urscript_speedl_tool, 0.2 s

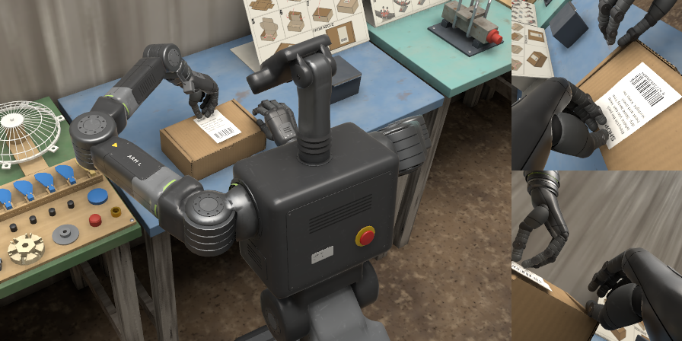R 46 1114 1349, -45 42 79, -21 -91 37, 11, tips 14 36 123, 21 62 125, 4 62 125, -13 63 122, -28 65 109. L -100 1120 1372, -3 100 0, -85 -3 -52, 4, tips 15 -36 124, 21 -56 125, 4 -55 125, -12 -58 122, -27 -60 109. Base. Camera 1211, 2 69 72, 100 -3 0

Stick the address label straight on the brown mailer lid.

speedl(in_tool([-0.003, -0.001, -0.003, 0.00, 0.00, 0.00]), a=5) # right
rq_move(202) # right
set_thumb([0.000, -0.010, 0.003]) # right
set_index([0.000, 0.000, 0.000]) # right
set_middle([0.000, 0.000, 0.000]) # right
set_ring([0.000, 0.000, 0.000]) # right
set_little([0.000, 0.000, 0.000]) # right
speedl(in_tool([0.077, 0.001, 0.005, 0.00, 0.00, 0.00]), a=5) # left
rq_move(233) # left
set_thumb([0.000, 0.000, 0.000]) # left
set_index([0.000, 0.000, 0.000]) # left
set_middle([0.000, 0.000, 0.000]) # left
set_ring([0.000, 0.000, 0.000]) # left
set_little([0.000, 0.000, 0.000]) # left
set_base([0.000, 0.000, 0.00])
